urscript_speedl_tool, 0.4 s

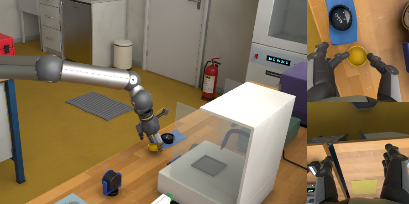R -521 667 734, 0 100 0, 64 0 77, 126, tips 0 -75 145, 23 74 147, 0 74 147, -23 74 147. L 53 760 1265, 29 93 23, 52 5 -85, 44, tips 0 32 144, 23 -78 145, 0 -29 146, -23 -77 145. Camera 802, 2 41 91, 100 -6 0

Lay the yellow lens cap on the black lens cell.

speedl(in_tool([0.001, -0.001, 0.000, 0.00, 0.00, 0.00]), a=5) # right
rq_move(0) # right
set_thumb([0.000, 0.000, 0.000]) # right
set_index([0.000, 0.000, 0.000]) # right
set_middle([0.000, 0.000, 0.000]) # right
set_ring([0.000, 0.000, 0.000]) # right
speedl(in_tool([0.116, -0.060, -0.039, -0.09, 0.00, 0.27]), a=5) # left
rq_move(197) # left
set_thumb([0.000, 0.000, 0.000]) # left
set_index([0.000, 0.000, 0.000]) # left
set_middle([0.000, 0.000, 0.000]) # left
set_ring([0.000, 0.000, 0.000]) # left
